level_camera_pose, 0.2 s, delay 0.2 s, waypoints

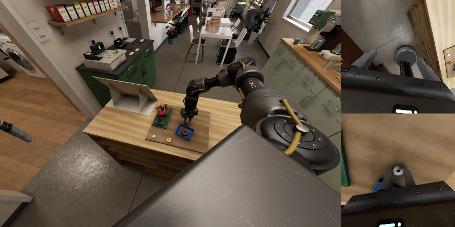R 127 678 512, 0 100 0, 97 0 23, 27. L -542 353 154, 0 100 0, 82 0 57, 110. Head -35 49. Camera 713, 0 76 65, 100 0 0
R532669378500600500597500523027 L364588289500600500582500557110 E500500

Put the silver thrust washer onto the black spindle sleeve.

R522652380500600500597500523000 L364588288500600500582500558110
